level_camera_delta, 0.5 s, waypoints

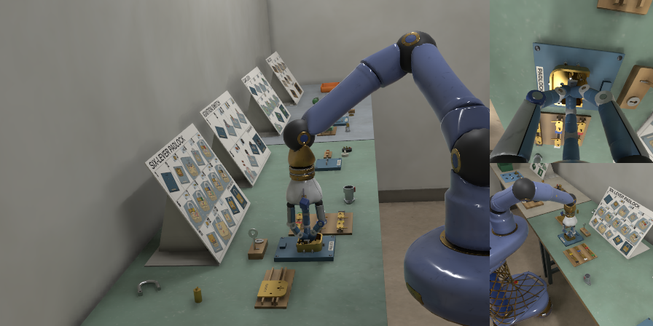R 93 577 1372, 0 100 1, -83 0 56, 0, tips 0 -9 146, 5 3 144, -8 4 146. Base. Camera 617, -3 27 96, 99 10 0

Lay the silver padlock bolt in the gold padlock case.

R500507500500502500504t500499500i502501500m498501500 B500500500
